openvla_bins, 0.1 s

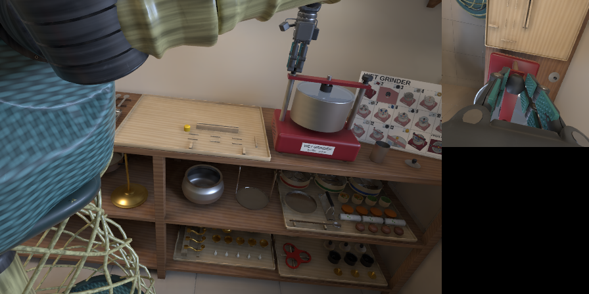R 268 -297 1003, -10 84 54, 15 -52 84, 33. Base. Camera 581, 10 -84 -54

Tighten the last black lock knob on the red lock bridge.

128 128 128 124 161 149 54 128 128 128
